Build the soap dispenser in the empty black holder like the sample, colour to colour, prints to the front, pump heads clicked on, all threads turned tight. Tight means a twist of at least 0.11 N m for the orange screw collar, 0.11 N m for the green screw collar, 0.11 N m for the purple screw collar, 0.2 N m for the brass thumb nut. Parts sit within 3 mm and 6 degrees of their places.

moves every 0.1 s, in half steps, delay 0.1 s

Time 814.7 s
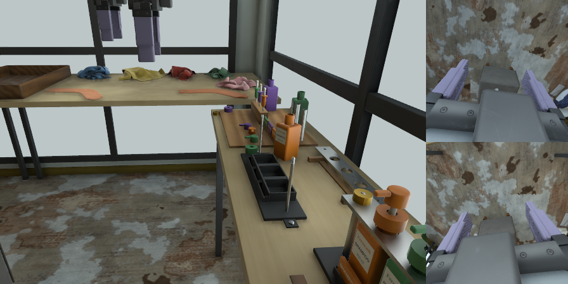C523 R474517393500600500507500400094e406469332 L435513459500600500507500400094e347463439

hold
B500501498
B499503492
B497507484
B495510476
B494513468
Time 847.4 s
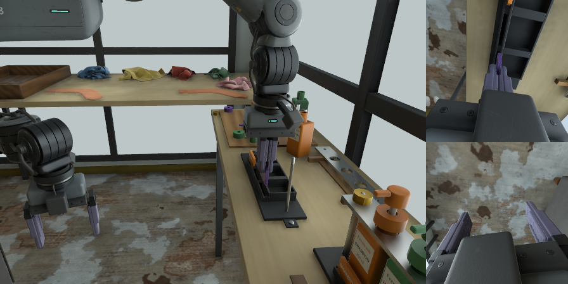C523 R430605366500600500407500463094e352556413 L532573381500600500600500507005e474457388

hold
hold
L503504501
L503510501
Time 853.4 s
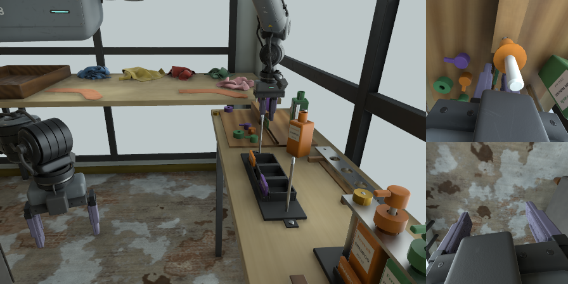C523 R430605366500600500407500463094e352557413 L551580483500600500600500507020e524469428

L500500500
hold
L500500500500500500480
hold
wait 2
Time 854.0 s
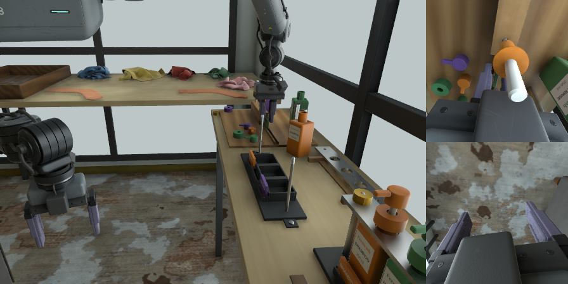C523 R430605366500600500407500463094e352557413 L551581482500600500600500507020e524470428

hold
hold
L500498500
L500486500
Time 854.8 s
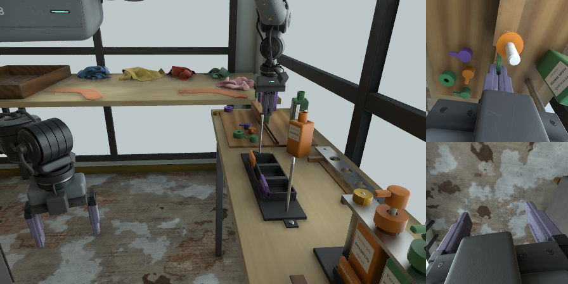C523 R430605366500600500407500463094e352557413 L551573481500600500600500507005e523466426

L481440418
R499500498 L479442403e431444429
L479442401
L479442401
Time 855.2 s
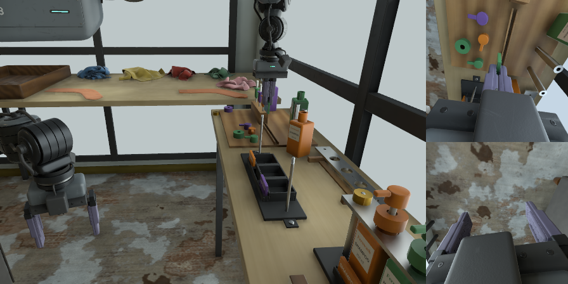C523 R430605366500600500407500463094e352556413 L546559462500600500600500507005e511455412

L479444399
L479446399
L478450397
L476468394
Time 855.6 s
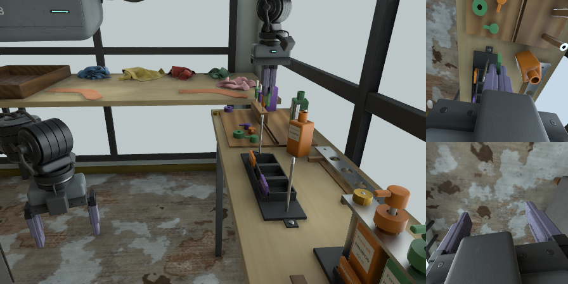C523 R430605366500600500407500463094e352556413 L541546440500600500600500507005e492445400

L477492391500500500500e428486471
L479524399
L481550409
L480570416
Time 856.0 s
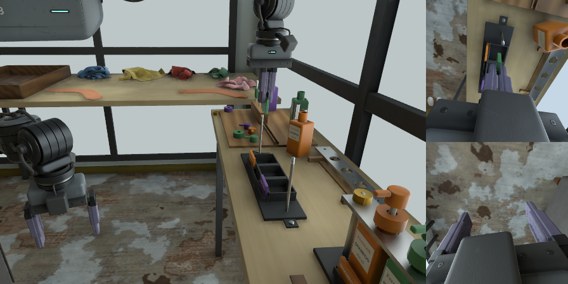C523 R430605366500600500407500463094e352556413 L536547417500600500600500507005e476442394

L482580420
L484584428
L488582441
L493566463e505538493
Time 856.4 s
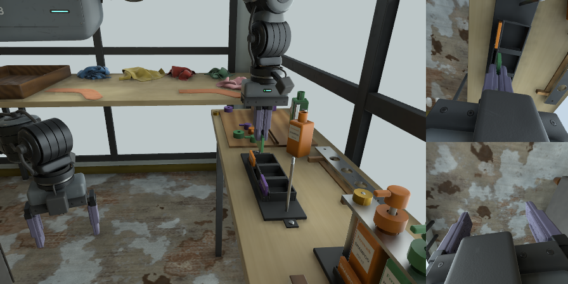C523 R430605366500600500407500463094e352556413 L532565400500600500600500507005e471453389

L497548486e507526496
L501524497e506514499
hold
hold
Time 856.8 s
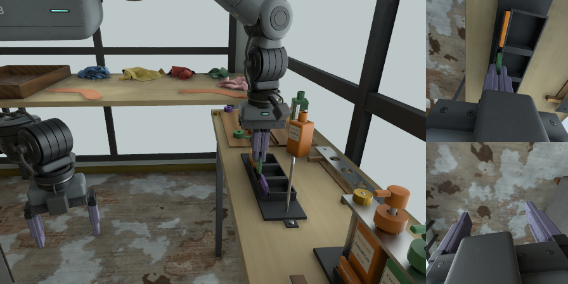C523 R430605366500600500407500463094e352556413 L531574397500600500600500507005e472460387

hold
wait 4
L500504500
L500510500
L500512500
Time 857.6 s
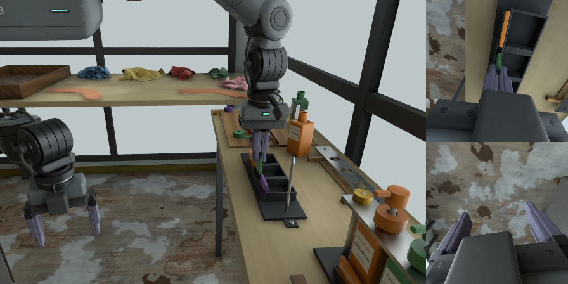C523 R430605366500600500407500463094e352556413 L531575397500600500600500507005e473460387

L500510500
L500512500
L500512500
L500512500
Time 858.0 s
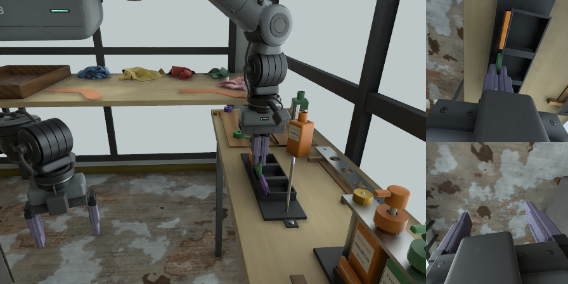C523 R430605366500600500407500463094e352556413 L531577397500600500600500507005e473462387

L500512500
L500516500
L499516498
L500510500
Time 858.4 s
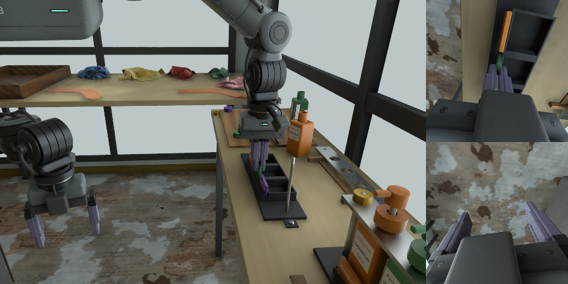C523 R430605366500600500407500463094e352556413 L531580397500600500600500507005e474464387

hold
hold
hold
L500500500500500500527
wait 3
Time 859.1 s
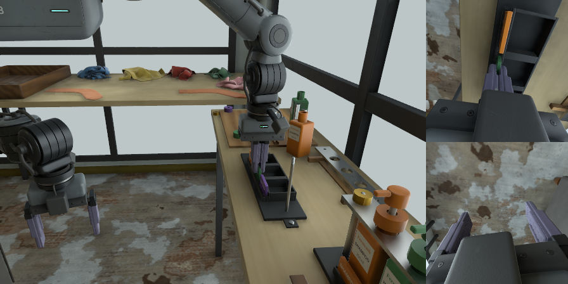C523 R430605366500600500407500463094e352556413 L531581397500600500600500507005e474465387

hold
hold
hold
hold
L500490500
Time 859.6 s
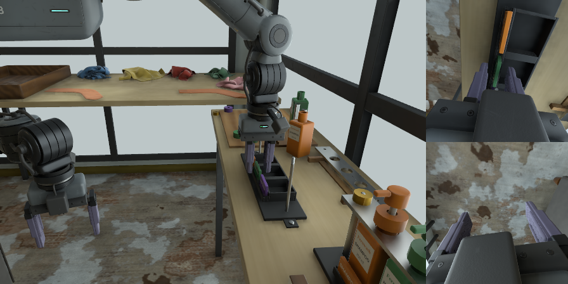C523 R430605366500600500407500463094e352556413 L531581397500600500600500507032e474465387

L500468500
L507448510
L519432529
L538430553
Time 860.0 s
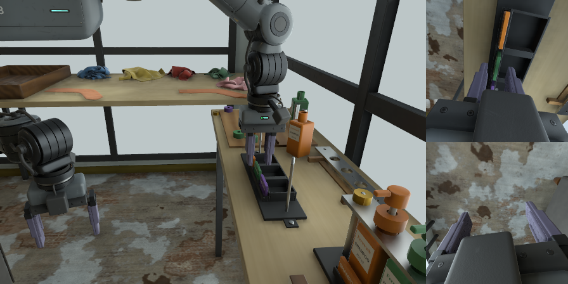C523 R430605366500600500407500463094e352556413 L532575398500600500600500507032e473461387

L555436578e552462528
L562442592e564466535
L563444594
L564446593
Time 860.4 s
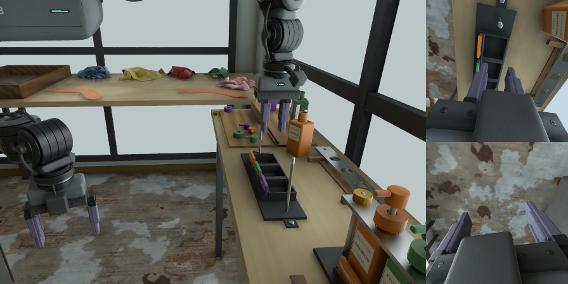C523 R430605366500600500407500463094e352556413 L543560413500600500600500507032e482452393

L564448593
L566462597
L571484601
L571506601e582510571
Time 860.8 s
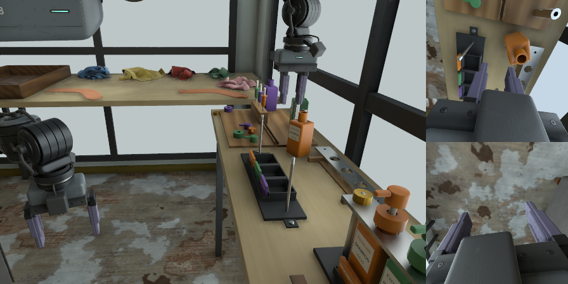C523 R430605366500600500407500463094e352556413 L557549434500600500600500507032e498449403

L566522597
L552530577
L534534550
L517528525
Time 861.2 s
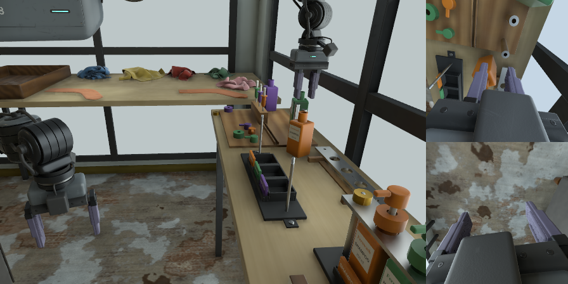C523 R430605366500600500407500463094e352556413 L572553454499600500600501507032e515453418

L506514508
hold
hold
hold
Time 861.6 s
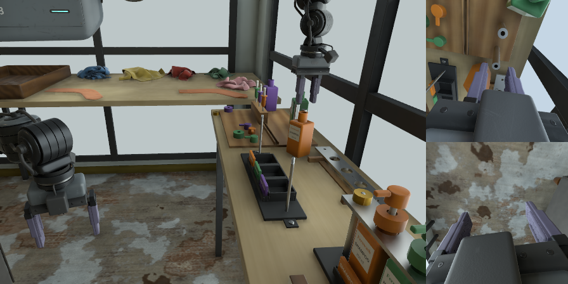C523 R430605366500600500407500463094e352556413 L574557458500600500600500507032e518456421

hold
hold
L499502498
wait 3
L500510500
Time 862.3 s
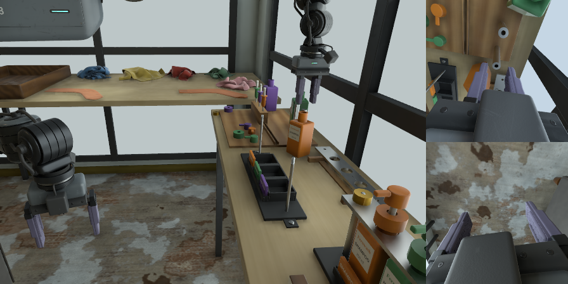C523 R430605366500600500407500463094e352556413 L574557457500600500600500507032e518456421

L499524498
L499540498
L500548500
L498542501
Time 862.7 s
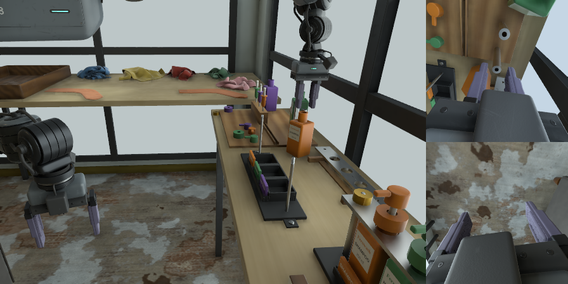C523 R430605366500600500407500463094e352556413 L574562457500600500600500507032e519459421

L500530500
L502514499
L500504500
hold
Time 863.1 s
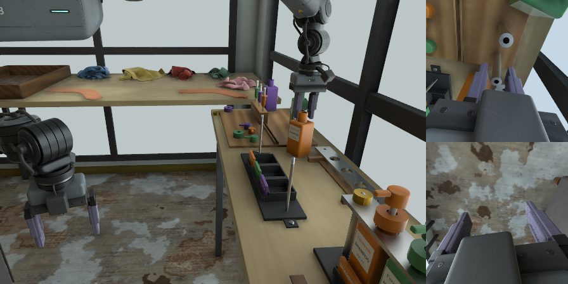C523 R430605366500600500407500463094e352556413 L574569457500600500600500507032e520463422

hold
L500500500500500500477
hold
hold
hold
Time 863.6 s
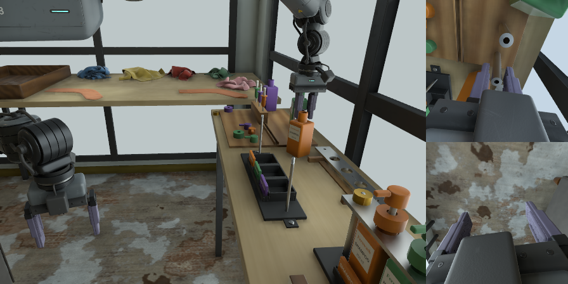C523 R430605366500600500407500463094e352556413 L574569457500600500600500507019e520463422

hold
hold
L500492500
L500480500
L500470500
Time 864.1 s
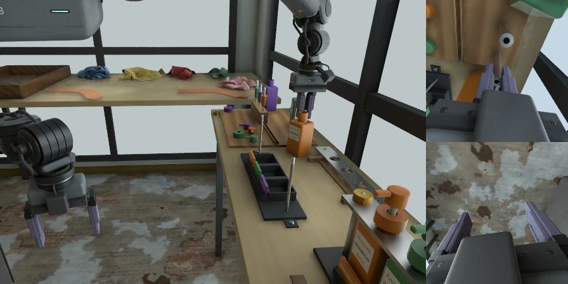C523 R430605366500600500407500463094e352556413 L574568457500600500600500507015e520463421

L500466500
L500458500
L499446498
L487436488
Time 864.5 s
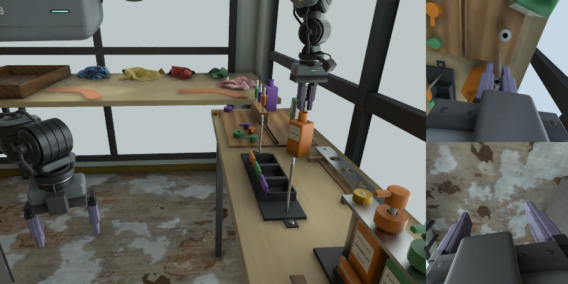C523 R430605366500600500407500463094e352556413 L574561457500600500600500507015e518459421

L470436475e462450470
L448440459
L431442443
L420444435
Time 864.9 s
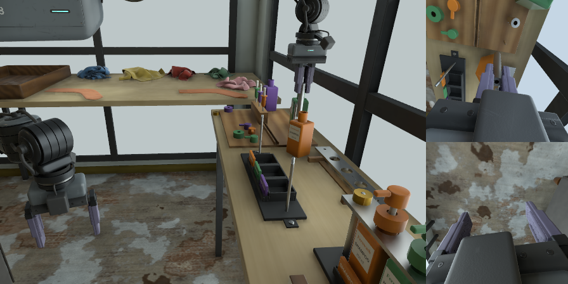C523 R430605366500600500407500463094e352556413 L567546452501600500600500507015e510449414

L418446434
L421448436
L424450437e405460462
L433470446e419456480
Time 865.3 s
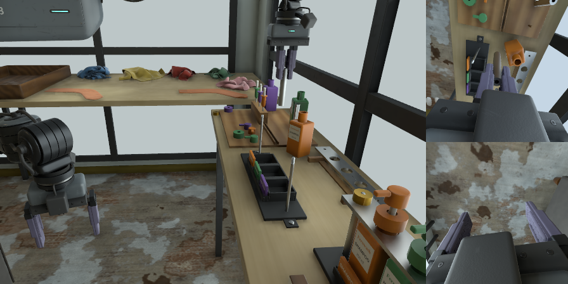C523 R430605366500600500407500463094e352556413 L549534438501600500600499507015e490440401

L449498461e443472488
L470522475e472498489
L487536487
L496532496
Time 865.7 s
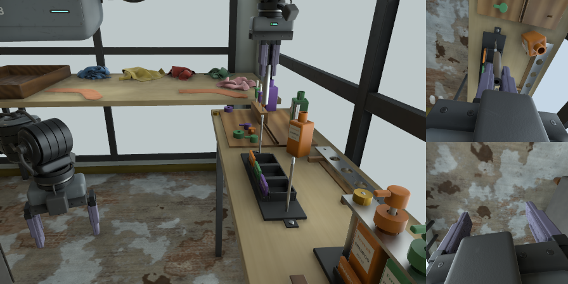C523 R430605366500600500407500463094e352556413 L538533429500600500600500507015e477435397

hold
L500502500
hold
hold
L502504499
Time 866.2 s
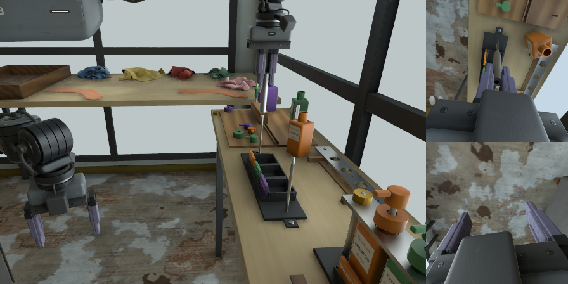C523 R430605366500600500407500463094e352556413 L537537428500600500600500507015e477437396

L502510499
L500512500
L500516500
L500534500
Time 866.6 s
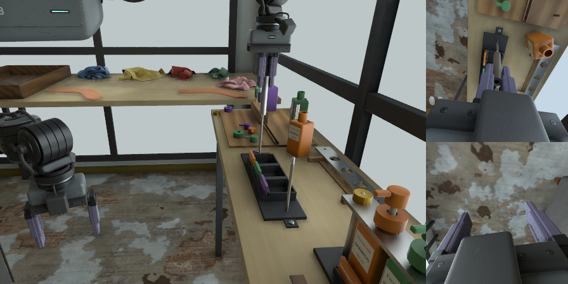C523 R430605366500600500407500463094e352556413 L537539428500600500600500507015e478438396

L500550500
L500536500
L500512500
hold
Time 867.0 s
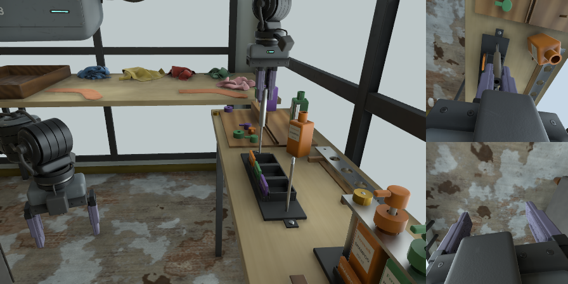C523 R430605366500600500407500463094e352556413 L537547428500600500600500507015e481444395

hold
L500516500
L500534500
L500552500
L500564500e521536496
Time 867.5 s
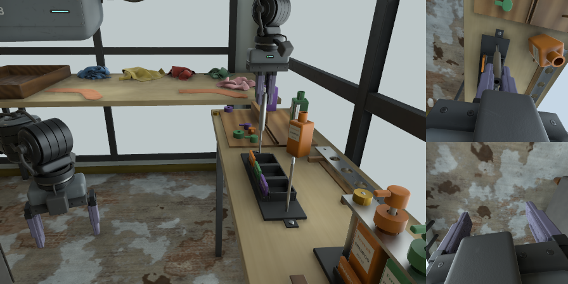C523 R430605366500600500407500463094e352556413 L537550428500600500600500507015e482446394

L500568500
L500564500
L500548500
L500530500
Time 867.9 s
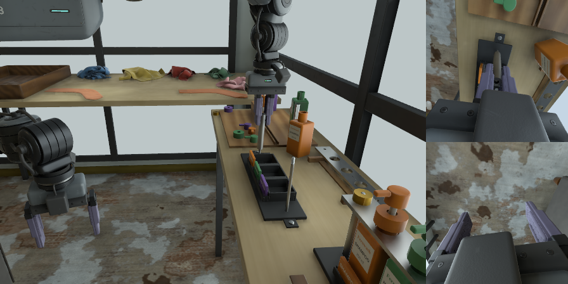C523 R430605366500600500407500463094e352556413 L537565428500600500600500507015e486455393

L500514500
hold
hold
L500502500500500500517
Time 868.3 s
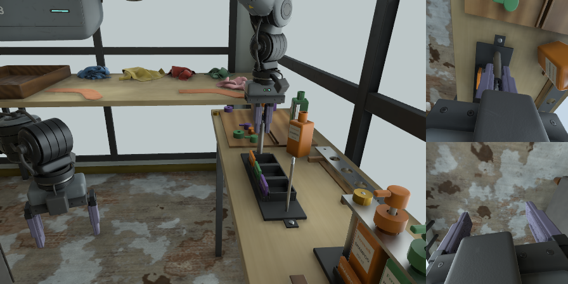C523 R430605366500600500407500463094e352556413 L537569428500600500600500507015e487458393

hold
hold
hold
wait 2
L500488500
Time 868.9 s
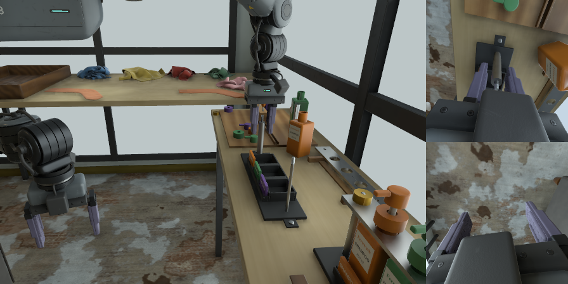C523 R430605366500600500407500463094e352556413 L537569428500600500600500507032e487459393

L500468500
L500440500
L502410499
L507408510e484436513
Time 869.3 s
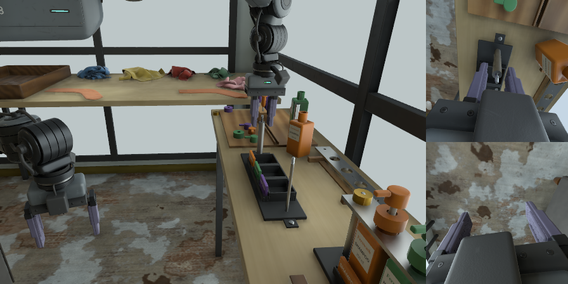C523 R430605366500600500407500463094e352556413 L537562428500600500600500507032e485454393

L519428524e504450521
L537458547e537476529
L556484572e569498539
L571502588e589510554
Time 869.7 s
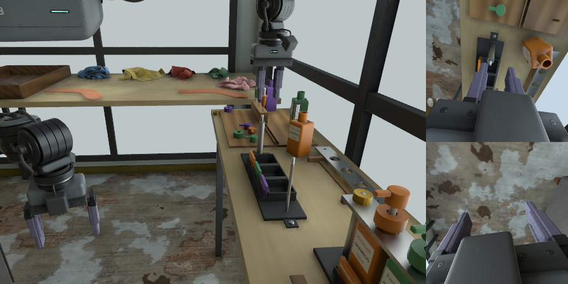C523 R430605366500600500407500463094e352556413 L542546433500600500600500507032e486444398

L574512595
L575514597
L575514597
L570516590
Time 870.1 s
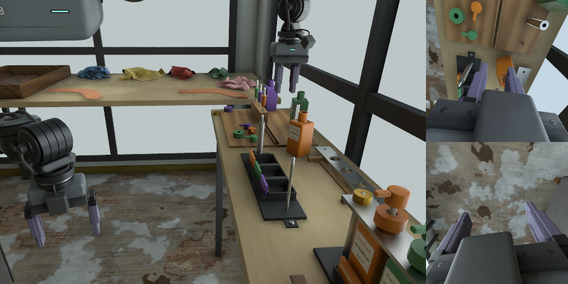C523 R430605366500600500407500463094e352556413 L558548454499600500600501507032e507447411

L562520579
L547528557
L524538530
L510532511
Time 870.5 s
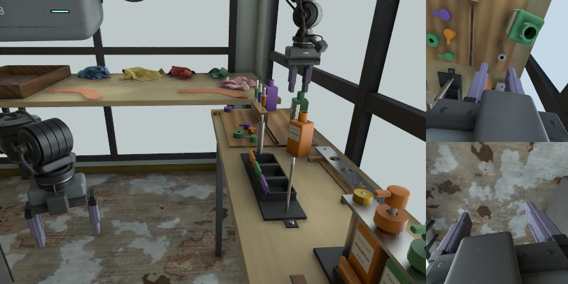C523 R430605366500600500407500463094e352556413 L572553471499600500600501507032e521453427

hold
L500502500
hold
hold
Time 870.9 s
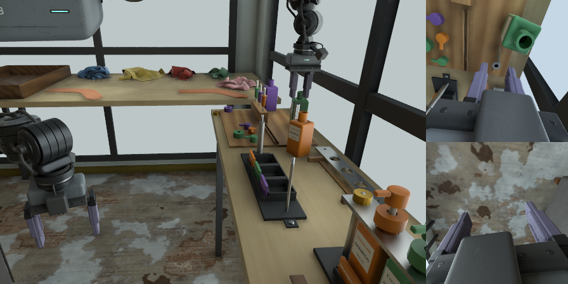C523 R430605366500600500407500463094e352556413 L573557472500600500600500507032e523456429

L499512498
L499524498
L499538498
L499548498e507520505
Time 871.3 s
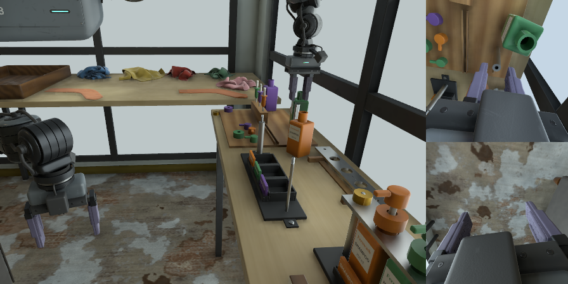C523 R430605366500600500407500463094e352556413 L573559472500600500600500507032e523457429

L498544501
L500530500
L502514499
hold
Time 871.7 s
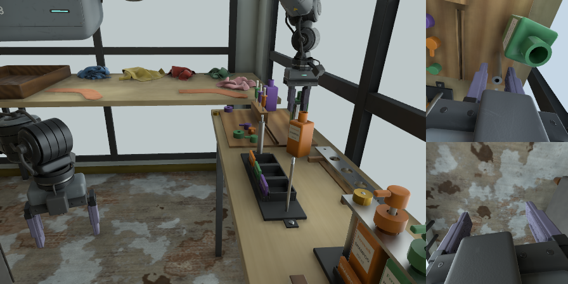C523 R430605366500600500407500463094e352556413 L573568472500600500600500507032e525461430

L500500500
hold
L498500501500500500477
hold
L500500500
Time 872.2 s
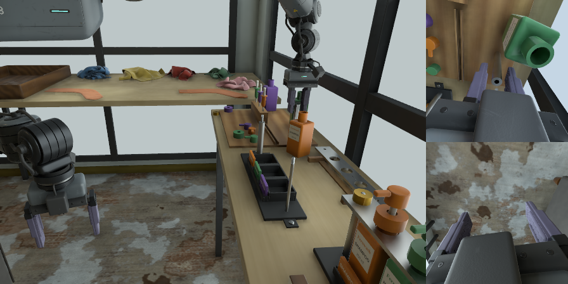C523 R430605366500600500407500463094e352556413 L573569472500600500600500507032e525462430

hold
hold
hold
L500498500
L500486500500500500494
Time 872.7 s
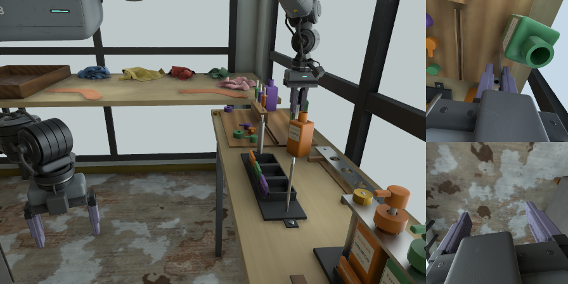C523 R430605366500600500407500463094e352556413 L573569472500600500600500507015e525462430

L500472500
L502464499
L501460497
L499446498
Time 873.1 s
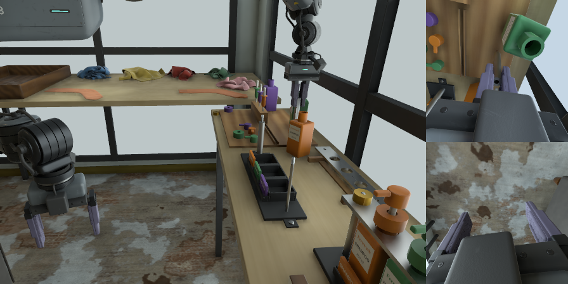C523 R430605366500600500407500463094e352556413 L573562472500600500600500507015e524459429

L497430490
L490424462
L481424436
L475426414
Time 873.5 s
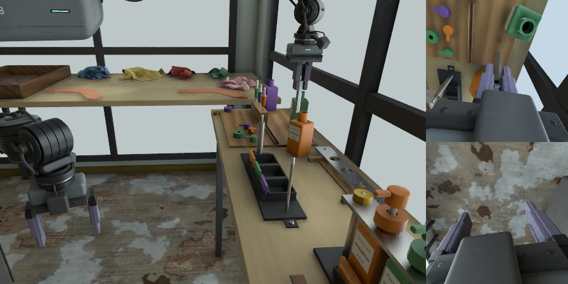C523 R430605366500600500407500463094e352556413 L571547466500600500600500507015e519451425

L473428406e435448445
L472434400e430450450
L473444397e430460454
L470466392e433476455
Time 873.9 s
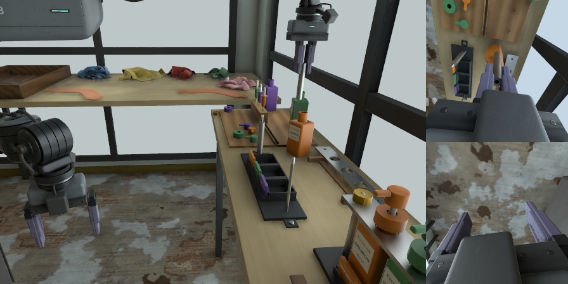C523 R430605366500600500407500463094e352556413 L565532445500600500600500507015e505440413

L467486385e436488456
L467498380e439494459
L467500380500500500500e442496464
L467498380
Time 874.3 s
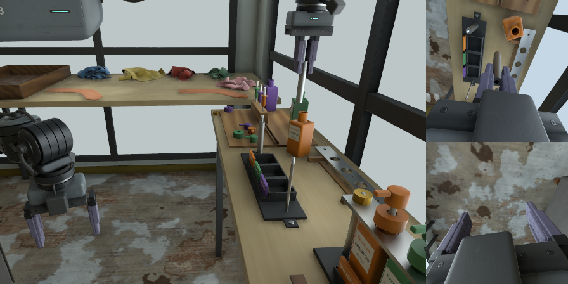C523 R430605366500600500407500463094e352556413 L557529419500600500600500507015e490436404

L467498380
L467500380
L467500380
L467498380
